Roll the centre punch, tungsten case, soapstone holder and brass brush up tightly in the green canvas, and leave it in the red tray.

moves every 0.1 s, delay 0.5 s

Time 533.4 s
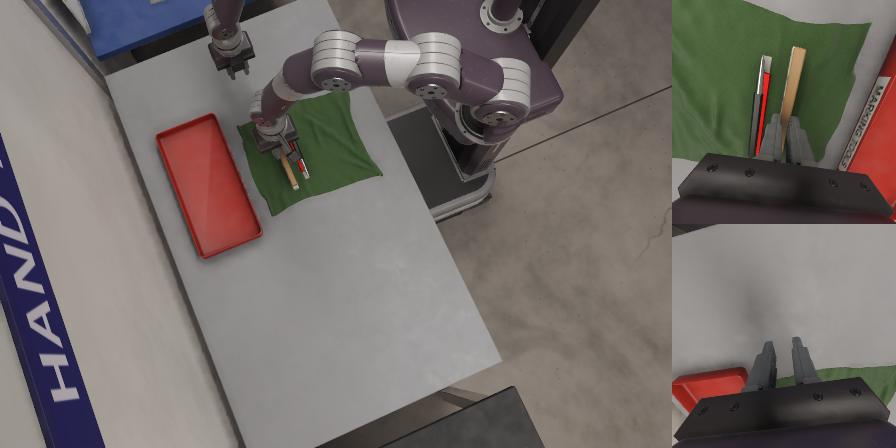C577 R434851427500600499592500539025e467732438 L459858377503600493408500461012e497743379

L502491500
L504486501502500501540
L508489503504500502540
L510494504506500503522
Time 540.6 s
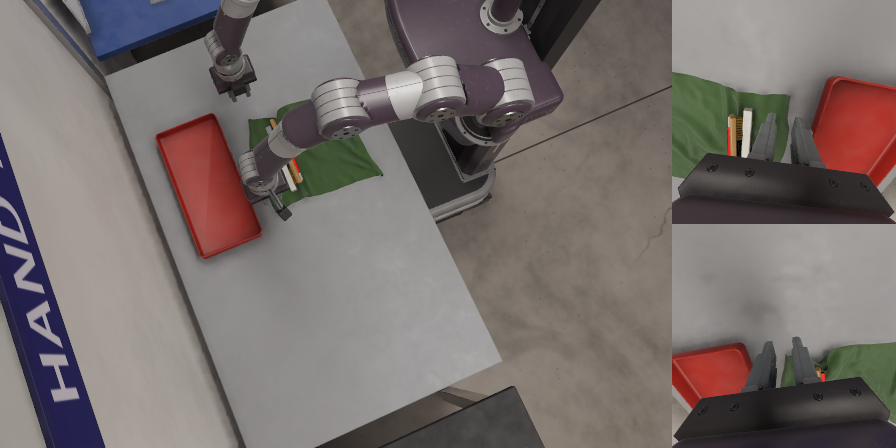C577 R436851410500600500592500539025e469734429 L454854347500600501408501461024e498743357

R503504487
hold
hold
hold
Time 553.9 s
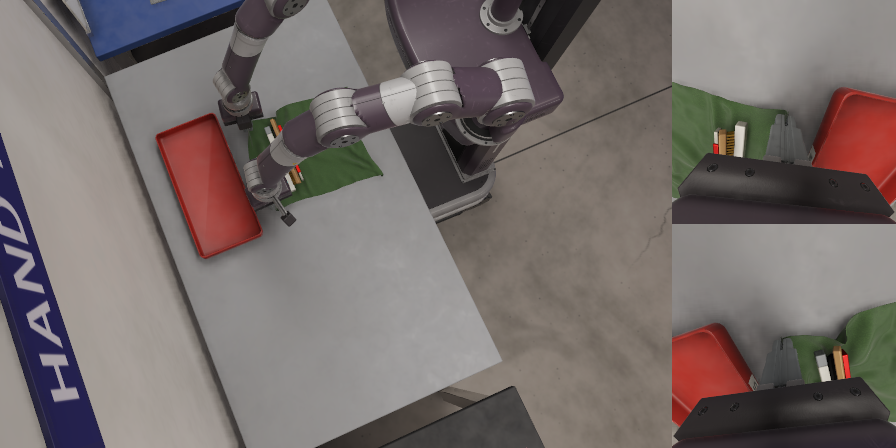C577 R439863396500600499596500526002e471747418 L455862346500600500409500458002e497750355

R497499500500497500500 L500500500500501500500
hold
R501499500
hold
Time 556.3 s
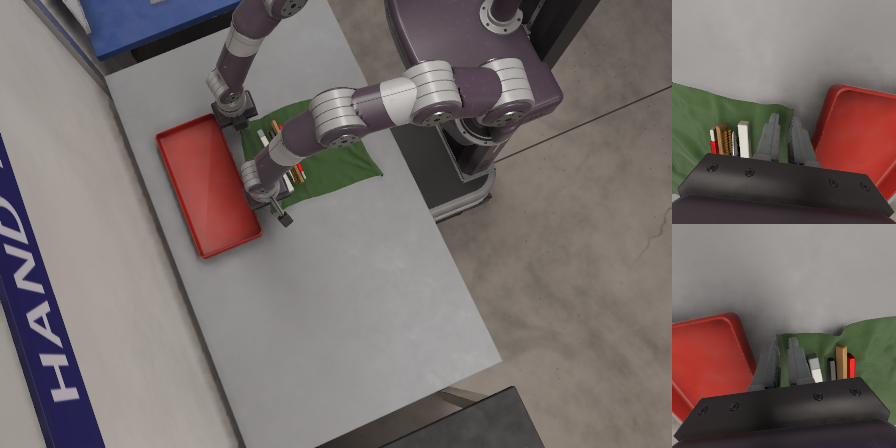C577 R435861395499600499592501539016e470748418 L455859345500600500408500461016e497749355

R527507503
R518505503
hold
L501499501
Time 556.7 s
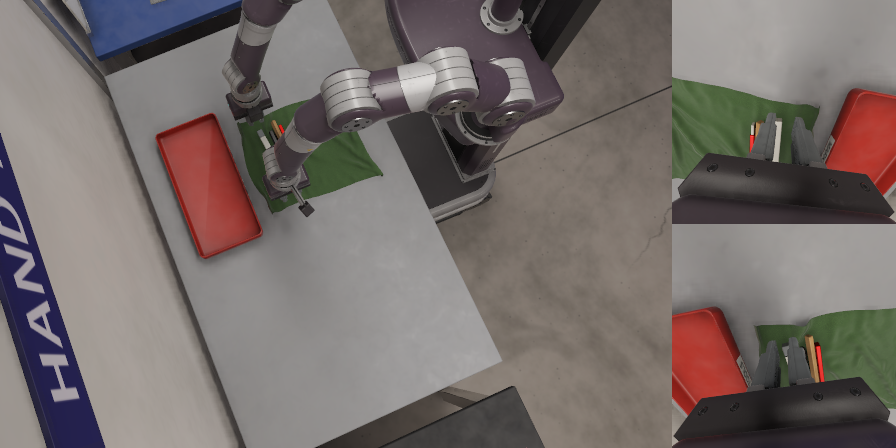C577 R447854398499600499592501539023e475736418 L468852350499600500408499461024e502735357

hold
R500500500500500500494
R499505503500499500500
R499510506500497500500
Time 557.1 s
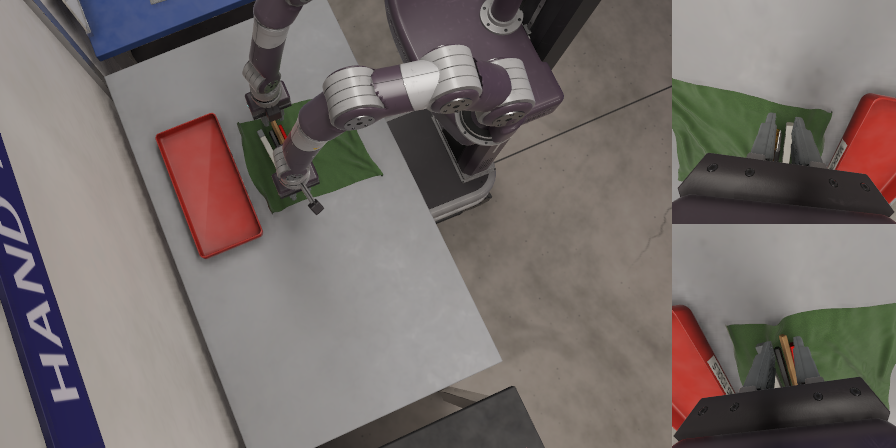C577 R455856399499600499592501539028e478734417 L471853350500600500408500461024e503734358

R499513506
R500513503
R500509501
R501506500
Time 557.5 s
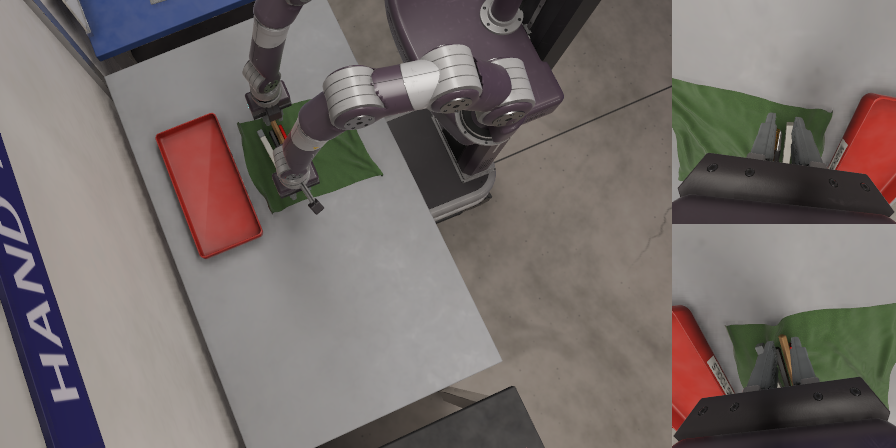C577 R455856399499600499592501539022e478734417 L472853351500600500408500461024e503734358

R501504500
hold
R501501501
R501500501500500500478
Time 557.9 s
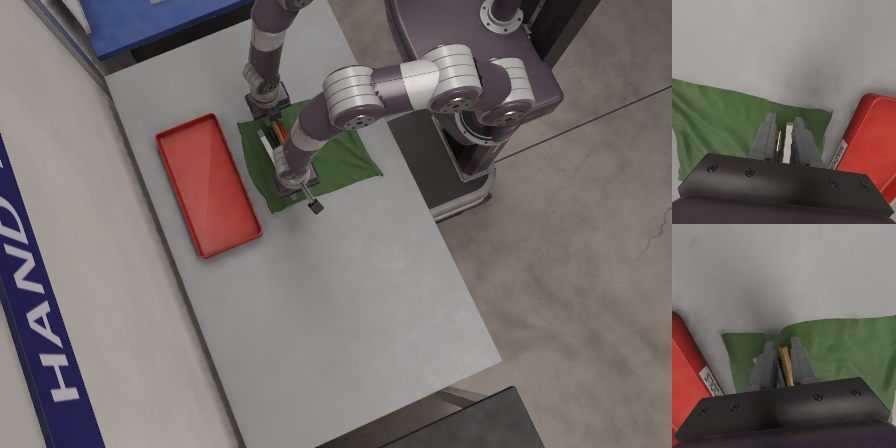C577 R455861401500600500591500541022e476739417 L471853351500600500408500461024e503734358

hold
hold
hold
hold
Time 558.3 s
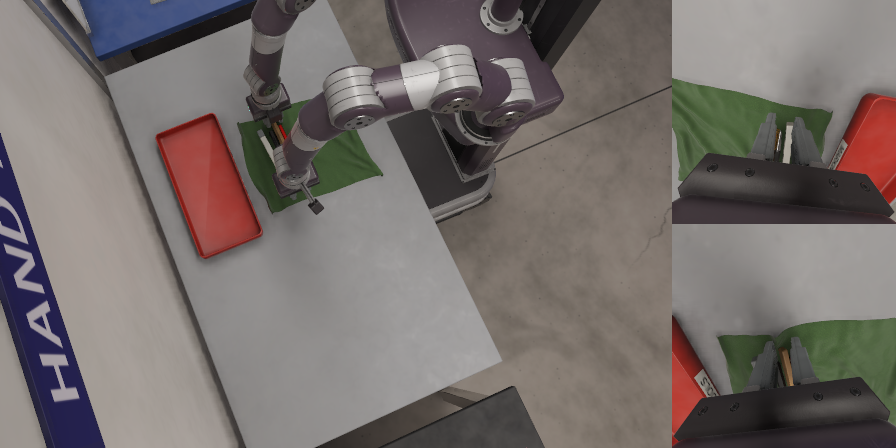C577 R455863400500600499591501541022e476741416 L472853351500600500408500461024e503734358

hold
R501496500
R501492500
R501488501
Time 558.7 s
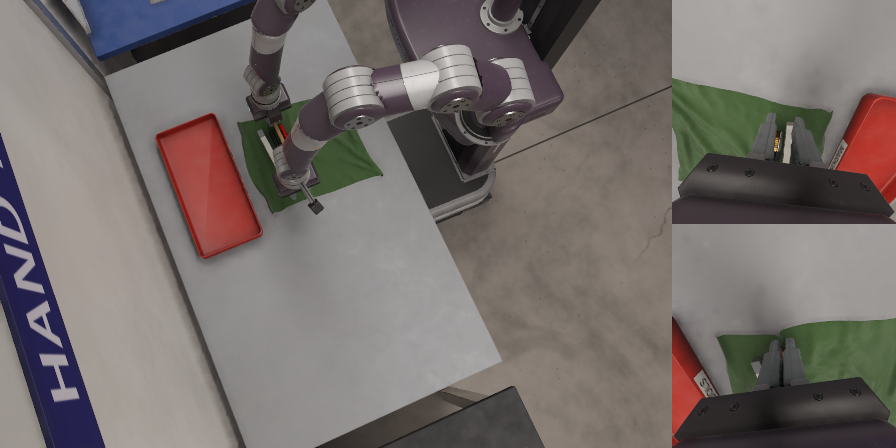C577 R455863401500600500591500541008e476741416 L472853351500600500408500461024e503734358

R501485501
R500482500
R501481500
R501487500
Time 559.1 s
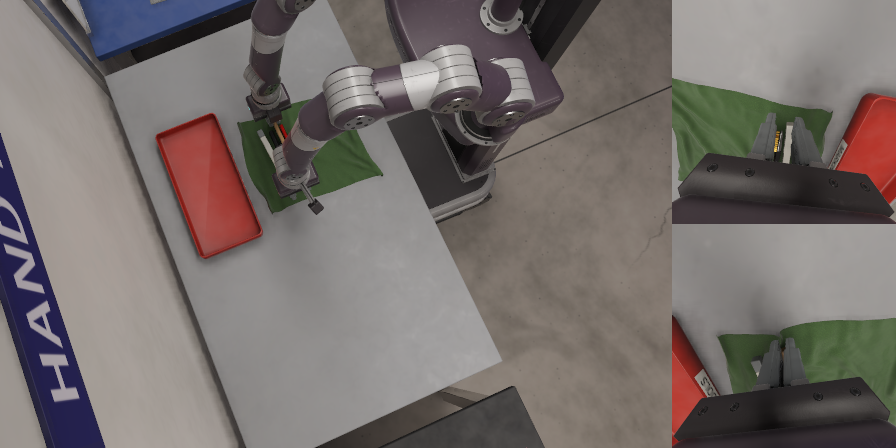C577 R455863401500600500591500541008e476741416 L471853351500600500408500461024e503734358

R501494501
hold
hold
R494499515 L497499510500500500507
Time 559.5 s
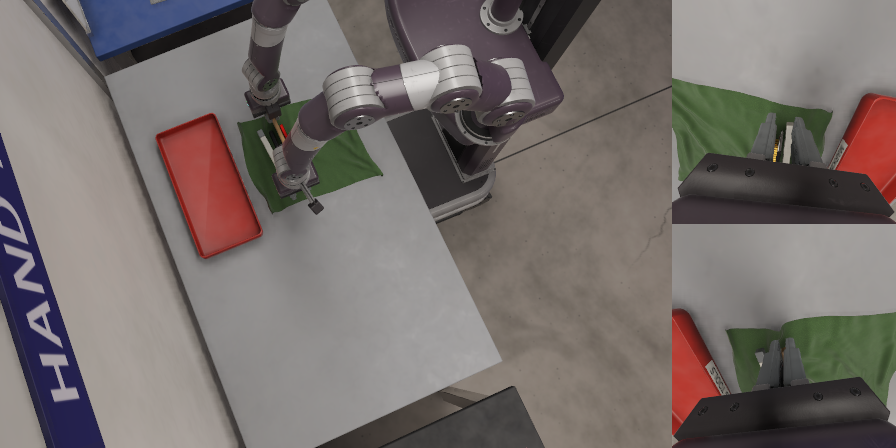C577 R455856401499600499591501541008e477735417 L472853351500600500408500461024e503734358

R488499530 L494499520500500500515
R484499539500501500500 L492499526
R485499540 L492499526500499500507
R485499539 L492499525
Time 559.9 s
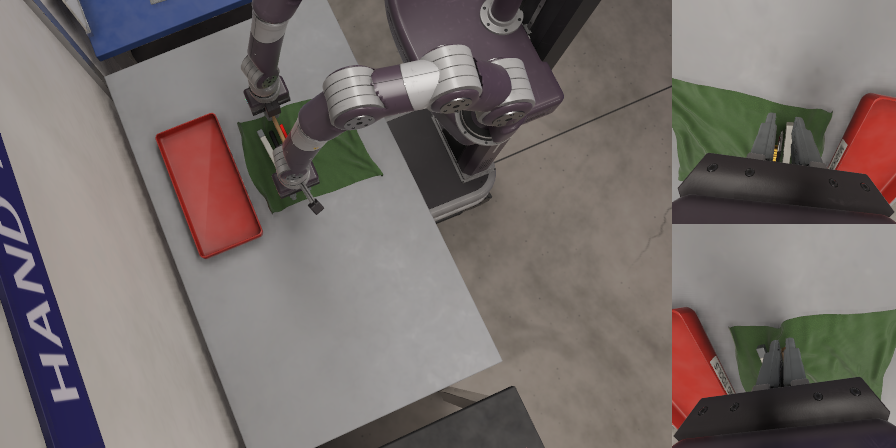C577 R455854401500600500591500541008e478733418 L471853351500600500408500461024e503734358

R486498538501501501500 L492499524500499501508
R485498538 L492499524
R485498539 L492499524500500500508
R485499539500501500500 L491499524
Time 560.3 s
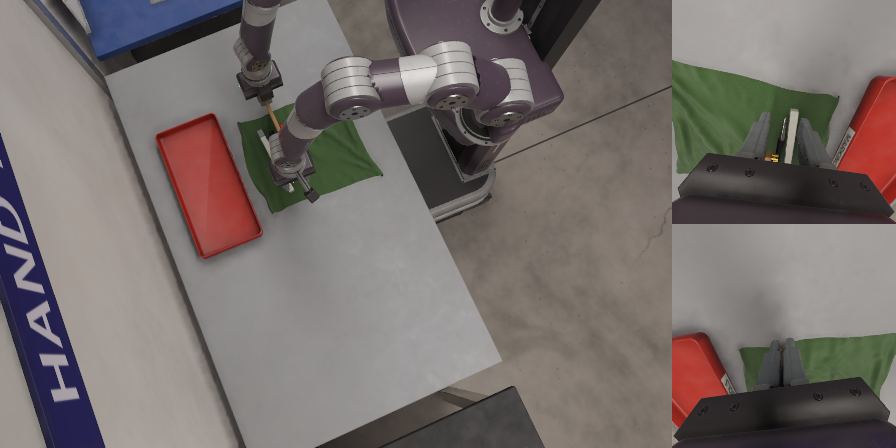C577 R450854412500600499591500541008e474732425 L469853358500600500408500461047e502734362

R486499536 L492500522
R492499523 L496500514
L500499505
R501498500
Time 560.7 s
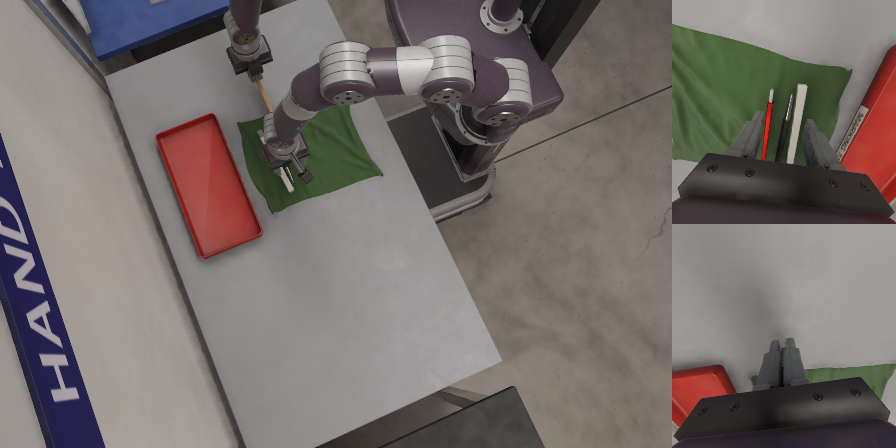C577 R444853426500600499592501540008e469731436 L465853367500600500408500460054e501735369

hold
hold
hold
L508508510500498500460
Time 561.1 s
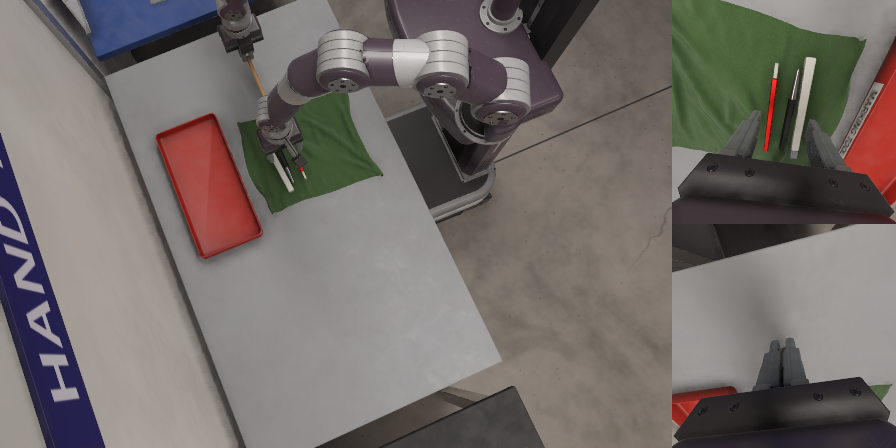C577 R438853440500600499592501539008e466732446 L462853376500600499408500460062e500737375

L514516517500497500500
L513517513
L506512505
L501509501
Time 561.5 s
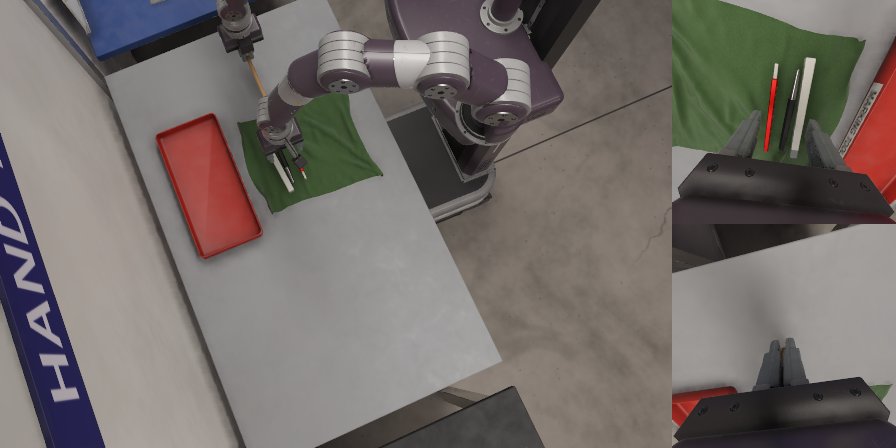C577 R438853440500600499592501539008e466732446 L462853376500600500408500460062e500737375

L501506499
L501503499
hold
L501500500
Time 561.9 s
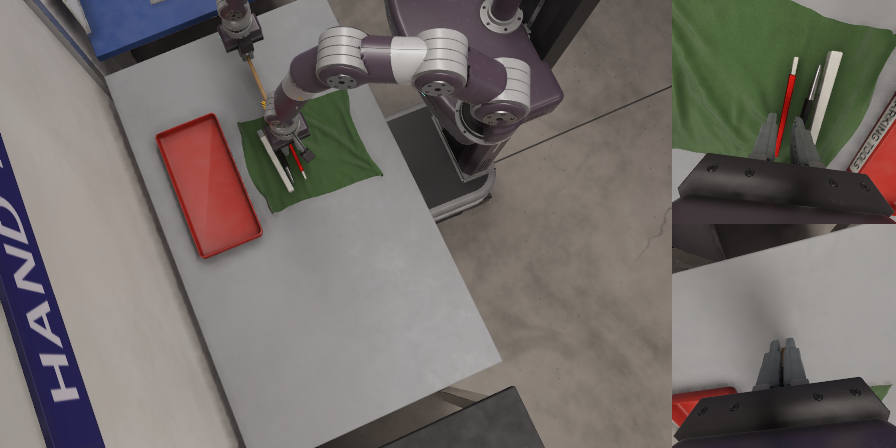C577 R438853440500600499592501539008e466732446 L465858381500600500409500457022e499740378

L501500500500500501478
hold
hold
hold
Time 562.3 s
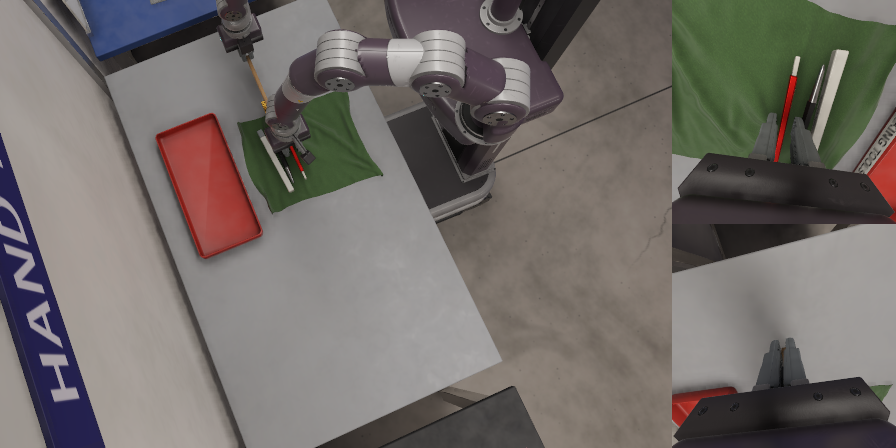C577 R438853440500600499592501539008e466732446 L466861381500600500409500458022e499742378

hold
hold
hold
hold
L501499499
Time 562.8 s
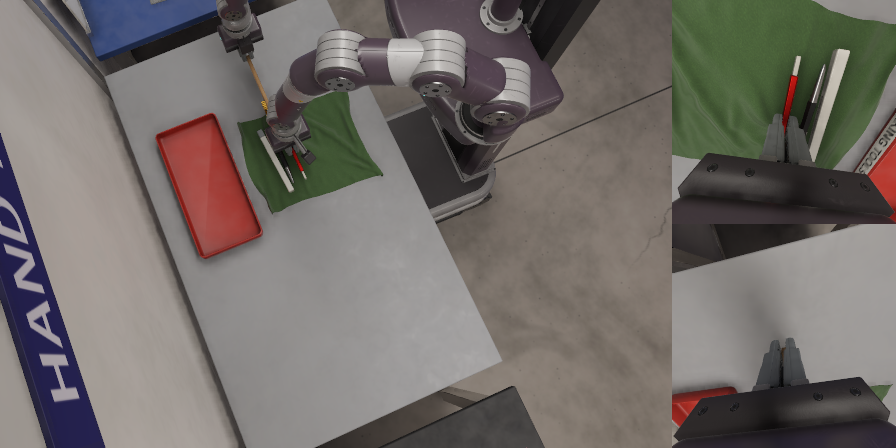C577 R438853440500600499592501539008e466732446 L466861381500600500409499458008e499743378

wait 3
L500497499
L498496498
L495497497
L494498496
L494499496500501500500
L494500497
L495500498
L498500498
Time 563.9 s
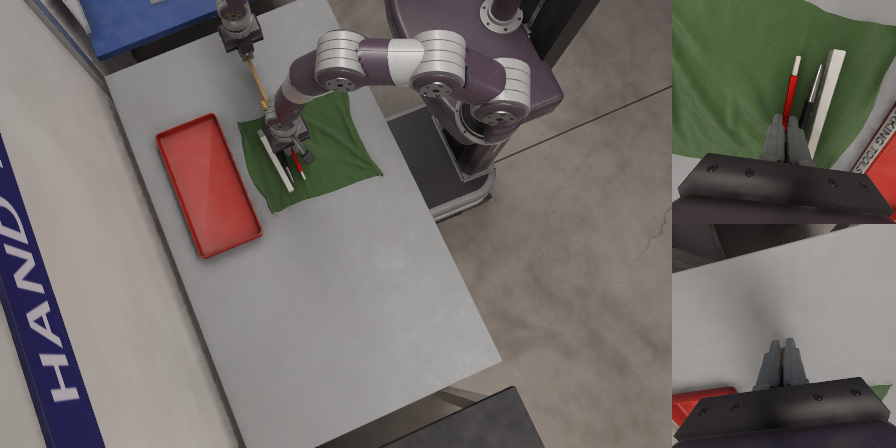C577 R438853440500600499592501539008e466732446 L465860380499600500409499458008e499742378

L500500499
L500501499
hold
hold
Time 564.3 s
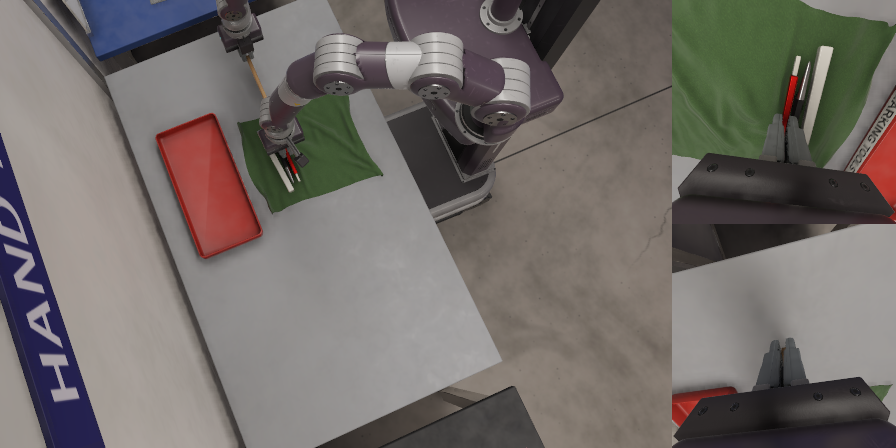C577 R438853440500600499592501539008e466732446 L462861379500600500409500458008e498743377

hold
L502500500
L502499500500500499510
L502499500500500499505
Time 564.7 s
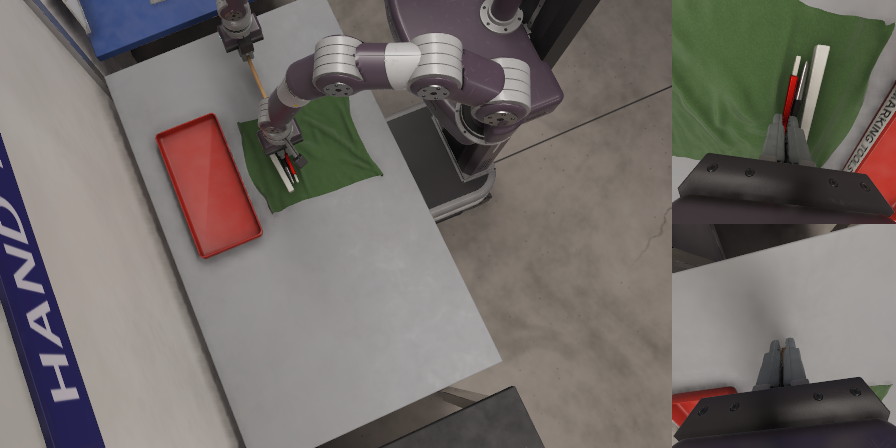C577 R438853440500600499592501539008e466732446 L461861379499600500409499458008e498744377

hold
hold
L501498500
L501492499
L501486496500500501503
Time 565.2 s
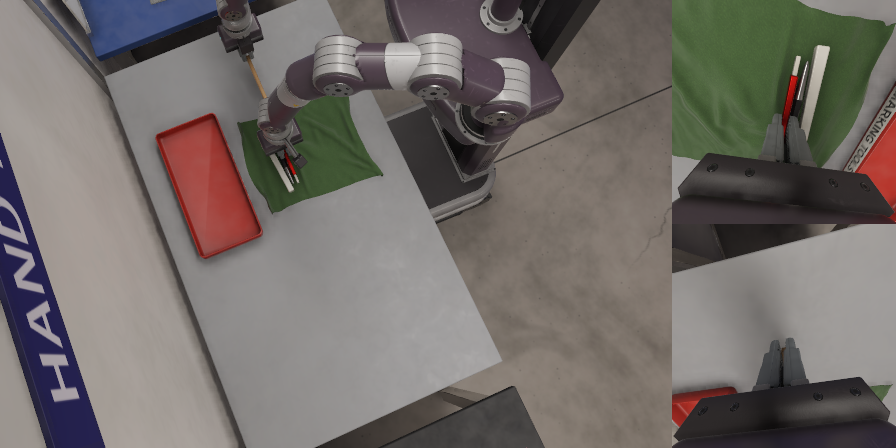C577 R438853440500600499592501539008e466732446 L461861379500600500409500458018e498744377

L502487486500498501500
L504492476500497500506
L504496470500497499500
L504497469500497500503
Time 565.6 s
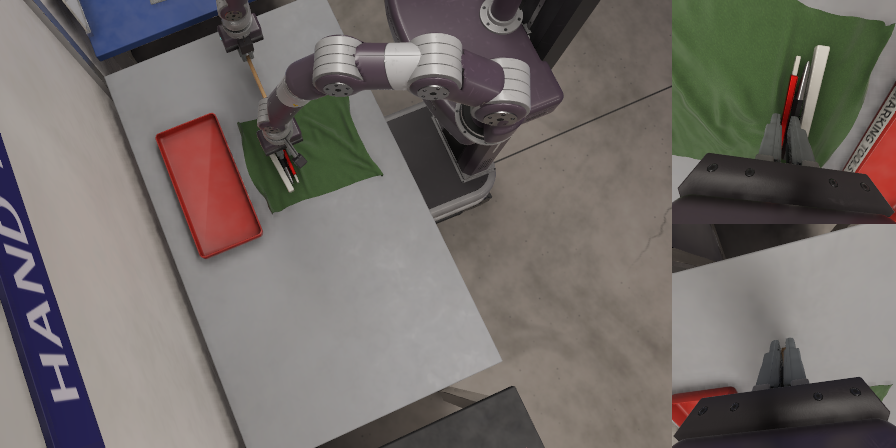C577 R438853440500600499592501539008e466732446 L461860379500600500409500458013e497744377

L504497470500496500500
L504497472500497500500
L503498482500498500500
hold
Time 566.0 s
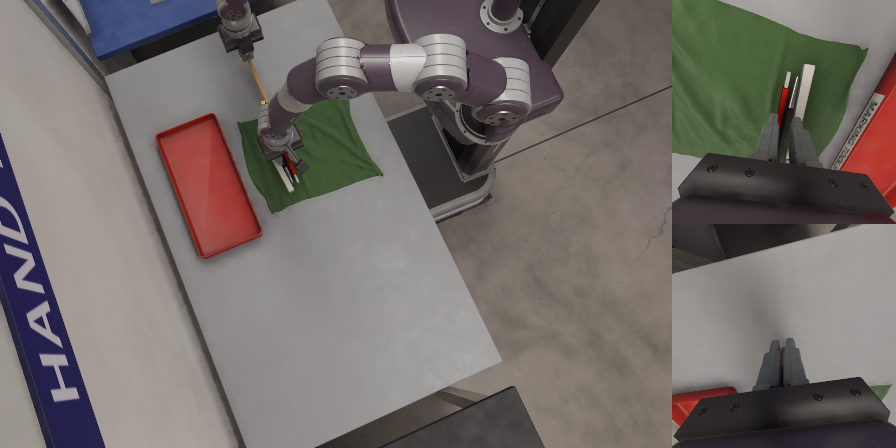C577 R438853440500600499592501539008e466732446 L462856373499600500410499456019e499740373

hold
hold
L501499500
L501500500500500500497
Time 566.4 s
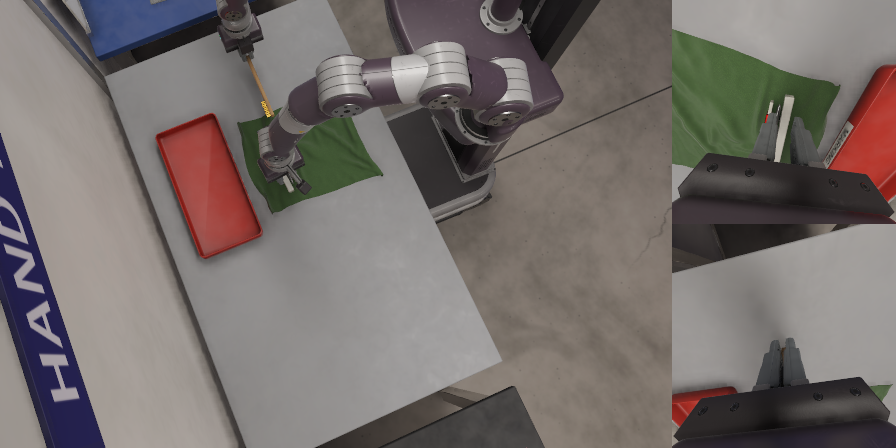C577 R438853440500600499592501539008e466732446 L463855360500600500412500452022e500739365

L501505499
L501510499
L501511500
L500509500
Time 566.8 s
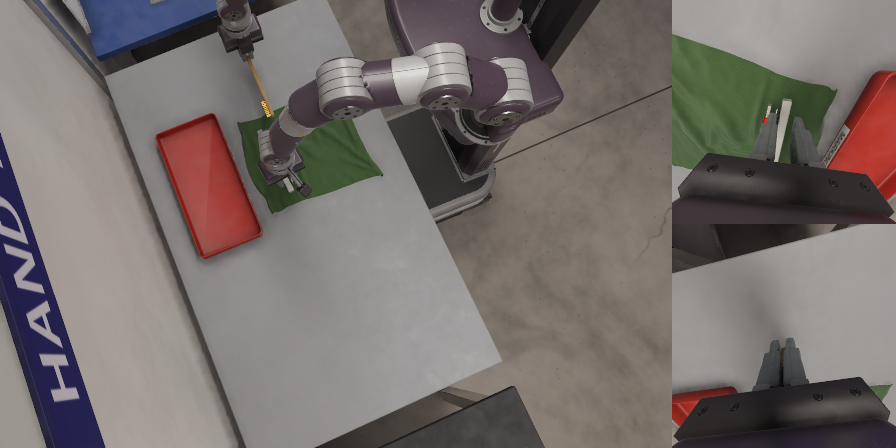C577 R438853440500600499592501539008e466732446 L463855359500600500412500452022e500739364

L501507500
L501504500
L501502500
L501501500
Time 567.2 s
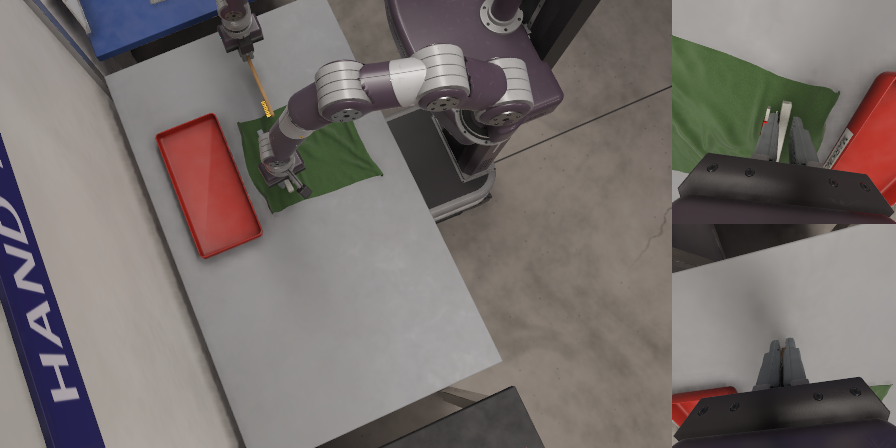C577 R438853440500600499592501539008e466732446 L463858359500600500412500452019e499741364

hold
hold
L501499500500500500481
hold
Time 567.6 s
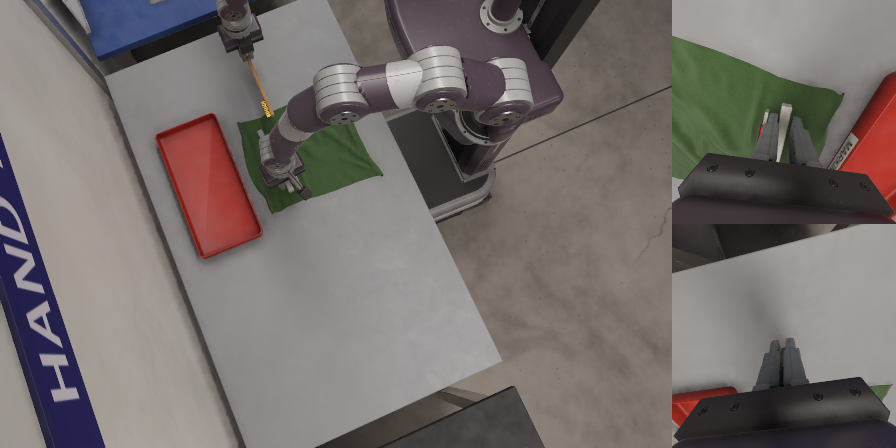C577 R438853440500600499592501539008e466732446 L463861359500600500412500452019e498744364

hold
hold
hold
hold
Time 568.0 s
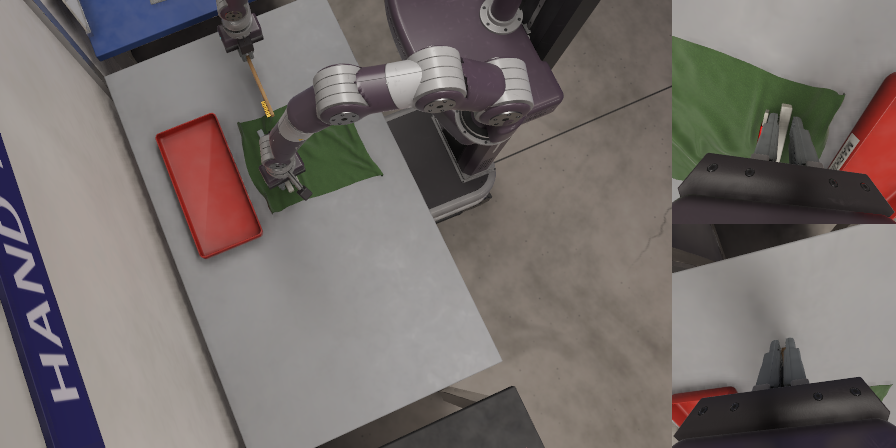C577 R438853440500600499592501539008e466732446 L463861359500600500412500452016e498744364

L501498500500501500500
L501497500500502500500
L500497501500503501500
L500498502500504501500
L501499502500504500500
L501499502500504500500
L500500501
L501501501500501500510
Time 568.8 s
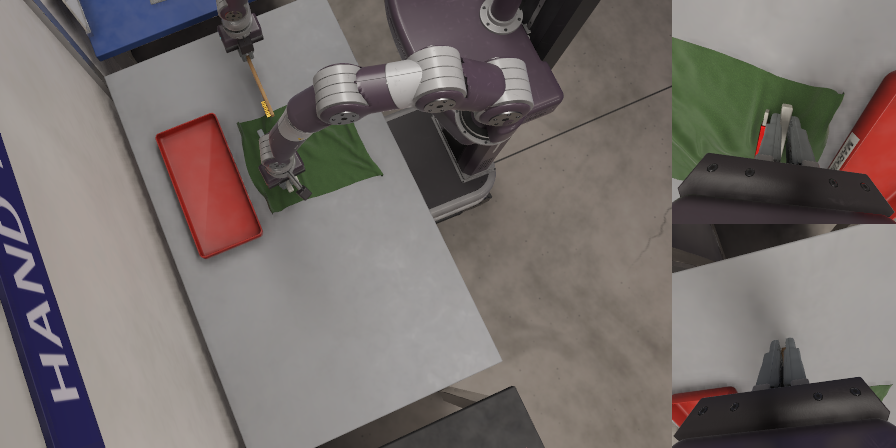C577 R438853440500600499592501539008e466732446 L463861359500600500412500453013e498744364

L501501500500500500505
L501499500
L501493500
L501486501500500500509
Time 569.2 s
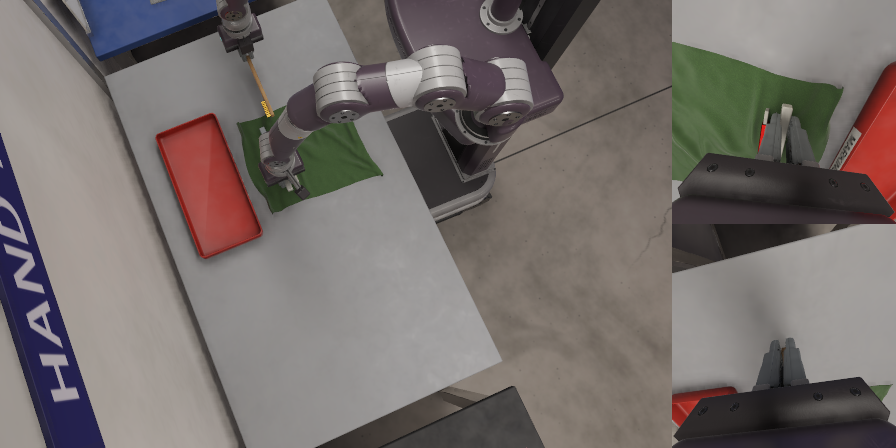C577 R438853440500600499592501539008e466732446 L463861360500600500409500458013e498744364

L500484506
L500486512500500500514
L499490518
L499492521501501500515
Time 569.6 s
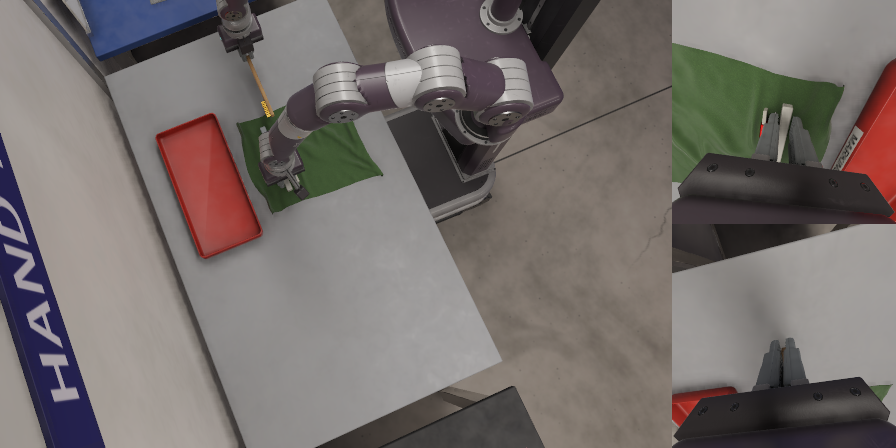C577 R438853440500600499592501539008e466732446 L462861360500600500409500459018e498744365

L499493523
L499493521
L499495513500500500500
hold
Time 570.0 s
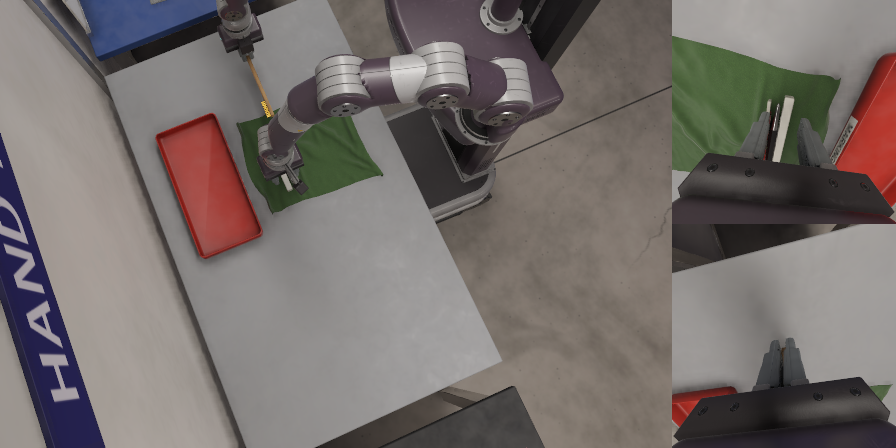C577 R438853440500600499592501539008e466732446 L462856363500600500409500459041e499740366

hold
hold
L503496479500500500487
R502499497 L505492459500501500475
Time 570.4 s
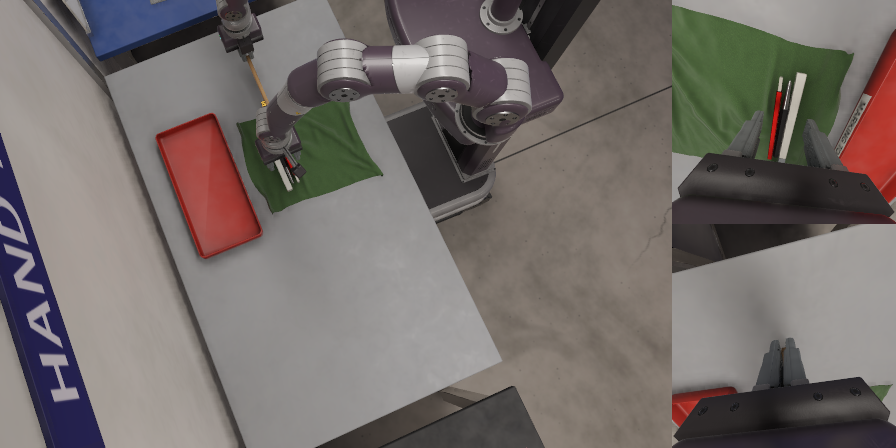C577 R438853440500600499592501539008e466732446 L461853372500600500409500459056e499738372

R505499485 L506491448
R509500472 L504492447500501500493
R512500466500499500500 L496495448
R512500465 L489499452
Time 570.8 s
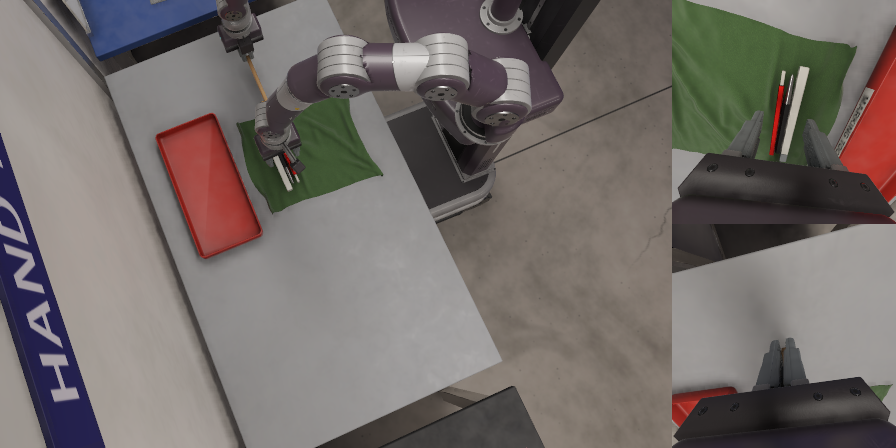C577 R438853440500600499592501539008e466732446 L461853373500600500409500460056e499737373

R512499466499499500500 L491500470
R512499466499499500500 L497500488
R512499467
R512500466499499500500
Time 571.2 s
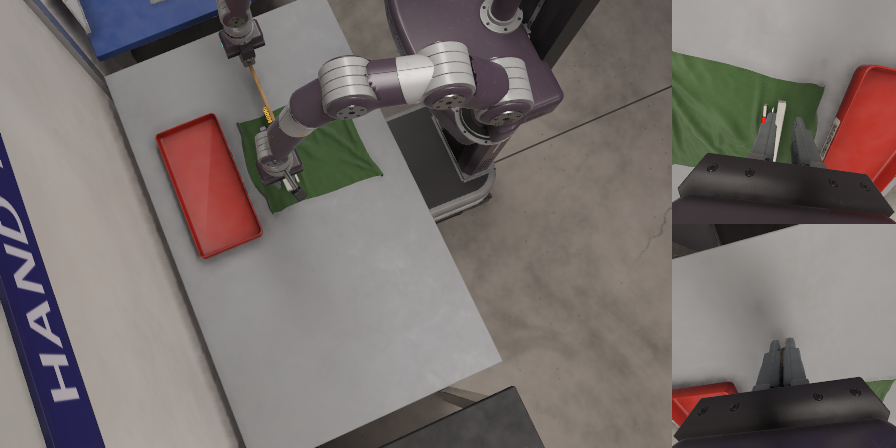C577 R440853434500600500592501539008e467732442 L462850354500600500408500461024e501735361

R512500466
R511500466500499500500
R511499466
R511499468499499500500
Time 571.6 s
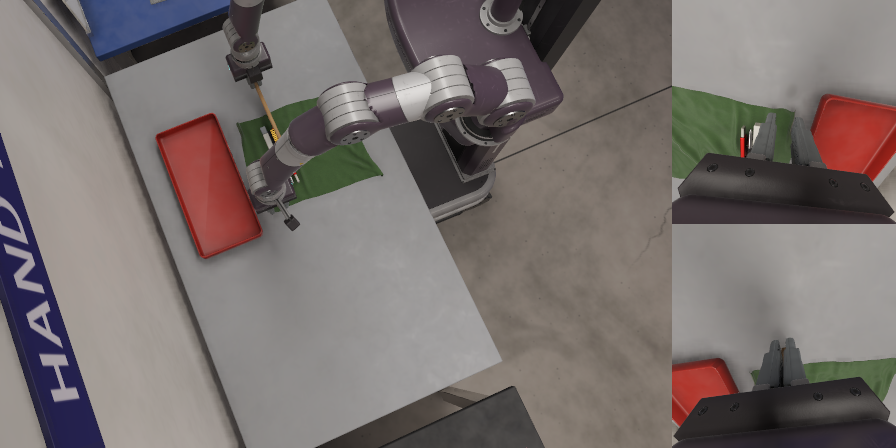C577 R444854420499600500591501541008e471732432 L459850341500600500408500461024e501738353

R507499480499499500500
R503499493
hold
hold
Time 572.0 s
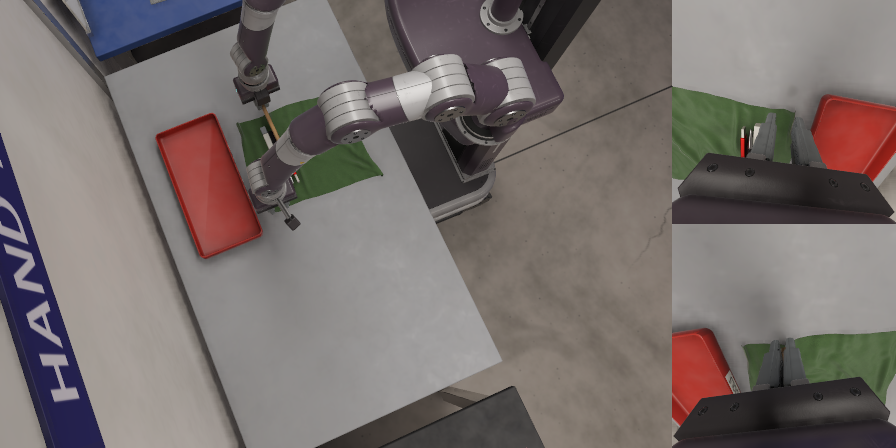C577 R449854406499600500591501542008e475734422 L459850341500600500408500461024e501738353

hold
hold
R501505500
R500511500500501500500
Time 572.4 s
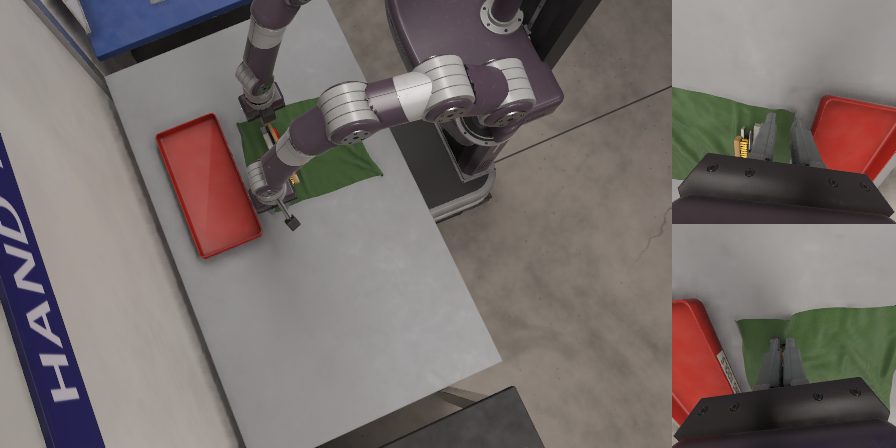C577 R452854397499600500590501543008e478735417 L459850341500600500408500461024e501738353

R500512500
R500508501
R501505501
R501503501
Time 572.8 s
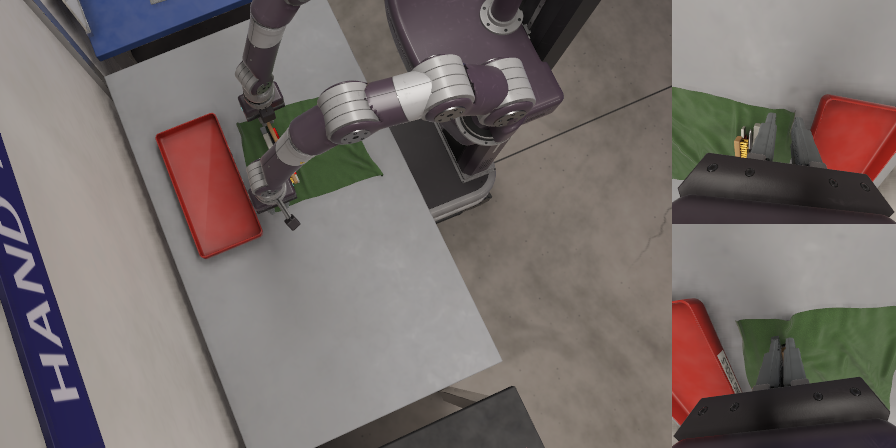C577 R452854397499600500590501543008e478735417 L459850341500600500408500461024e501738353

R501502500
R501501500
hold
hold
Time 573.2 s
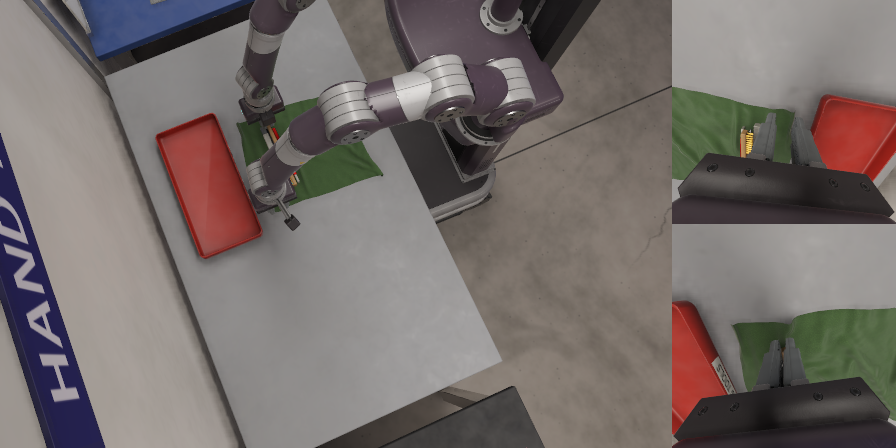C577 R451859397500600500591501542008e477739416 L459850341500600500408500461024e501738353

R501499501500500500510
R501499501500500500507
hold
hold
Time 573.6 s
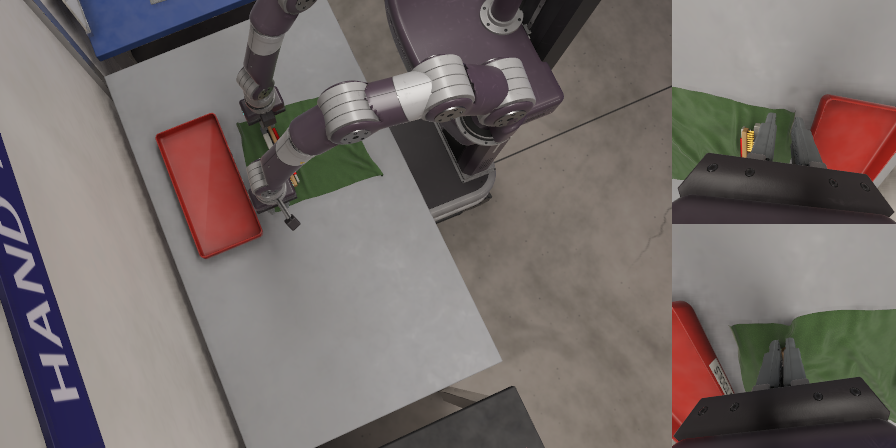C577 R452860397499600500591501542008e477740416 L459850341500600500408500461024e501738353

R500498500
R500492500
R497485500500500500508
R484482499500501500500
R471485497500503500500 L500499501
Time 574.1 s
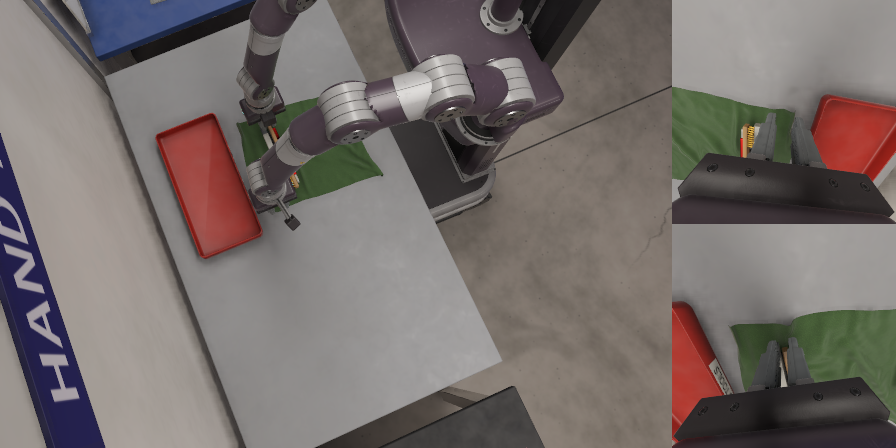C577 R452860397499600500591501542015e477740416 L459850341500600500408500461024e501738353

R468495496 L496503506
R472503496 L492508512
R484504497 L490510515
L490509514
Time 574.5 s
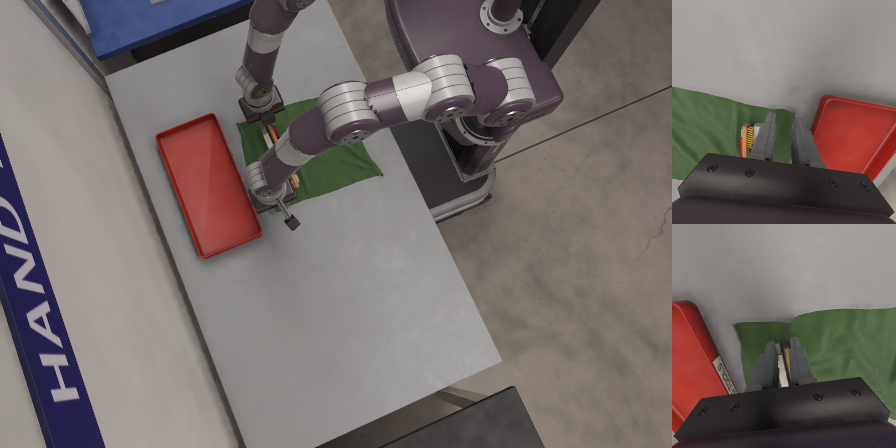C577 R451857397499600500591501542023e477738416 L459850341500600500408500461024e501738353

L495505509
hold
hold
hold
